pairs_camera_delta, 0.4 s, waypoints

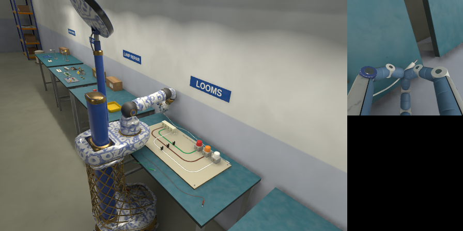R -129 -39 2134, -48 57 67, 22 -66 72, 0, tips 0 -10 133, 6 3 131, -7 5 134. Base. Camera 1022, 6 -89 -46

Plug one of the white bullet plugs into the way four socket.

position x=+16 y=-68 z=-76 rotation rx=+2.4 ry=+4.1 rz=+5.6 grip=-1 thumb thumb_x=+0 thumb_y=+8 thumb_z=-6 index index_x=-9 index_y=-5 index_z=-7 middle middle_x=+12 middle_y=-8 middle_z=-11 | base forward=+0 left=+0 turn_left=+0.0
